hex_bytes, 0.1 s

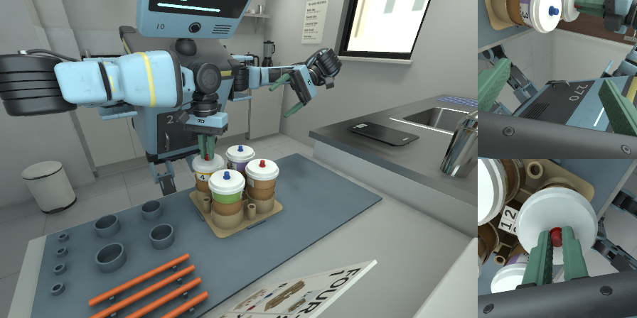R -88 281 543, -1 100 -1, -95 0 30, 12. L 140 170 715, -77 54 -35, -54 -84 -10, 97. Base. Camera 446, 0 48 88, 100 -1 0

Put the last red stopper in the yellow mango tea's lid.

800800800800800800C118008008008008008001F1800800800
